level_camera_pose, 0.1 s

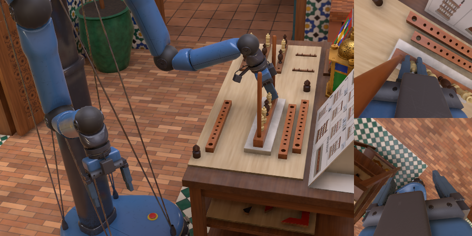R -257 923 1027, 16 96 -25, -84 0 -54, 94. L 268 955 1542, 40 92 1, 1 1 -100, 17. Base. Camera 1890, -5 55 83, 100 8 0
R436731507516596475416500446094 L567739635540592501501501400017 B500500500

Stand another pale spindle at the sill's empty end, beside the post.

L567739635540592501501501400027
